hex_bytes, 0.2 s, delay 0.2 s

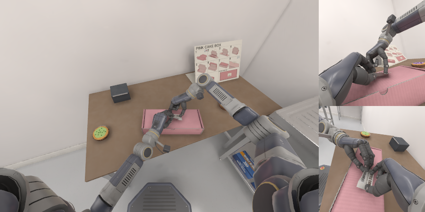R 96 549 395, -8 93 -35, -98 0 21, 21, tips 16 21 124, 16 71 125, 6 44 73, -10 40 65, -22 39 59. L 67 538 368, 62 51 60, 0 76 -65, 1, tips 14 -38 124, 21 -55 125, 4 -53 123, -10 -40 66, -21 -39 60. Base. Head 0 50. Camera 633, 0 77 64, 100 0 0

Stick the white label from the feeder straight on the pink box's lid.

80080080082B802778D5C7FC7D78057FD82F8078008007F08017FF7F17FA8007EF8158057F983B7947B8FED8008008008008127FC8008107FF800800800800800800800800800800800
